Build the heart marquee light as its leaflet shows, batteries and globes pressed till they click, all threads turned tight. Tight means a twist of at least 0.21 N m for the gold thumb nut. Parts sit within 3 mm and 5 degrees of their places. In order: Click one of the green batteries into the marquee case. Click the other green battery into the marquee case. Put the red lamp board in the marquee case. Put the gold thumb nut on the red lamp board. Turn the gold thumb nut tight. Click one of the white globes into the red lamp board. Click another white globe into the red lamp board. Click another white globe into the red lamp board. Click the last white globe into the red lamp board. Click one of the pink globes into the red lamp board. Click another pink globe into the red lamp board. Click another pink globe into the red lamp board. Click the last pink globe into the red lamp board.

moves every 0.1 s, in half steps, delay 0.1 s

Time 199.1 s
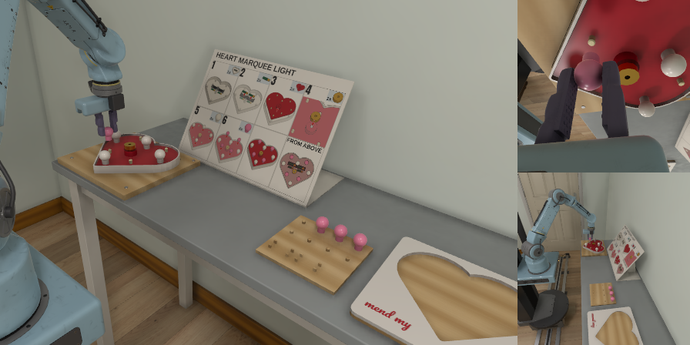C528 R412603490500600500561500579024e397504427

R500500500
R500504500
R500516500
R499530497
R499534497
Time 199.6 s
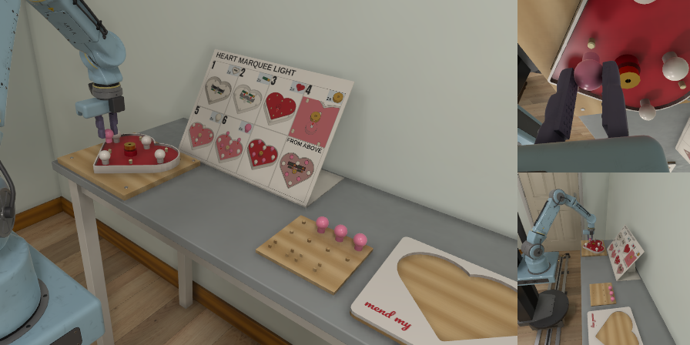C528 R412606490500600500561500579024e397504428

R500530500
R500524500
R500522500
R500520500
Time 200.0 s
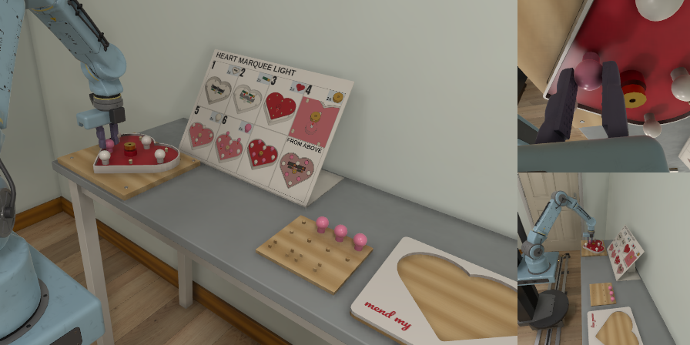C528 R412612490500600500561500579024e397507431

R500520500
R500520500
R500518500
R501506498
R500496500
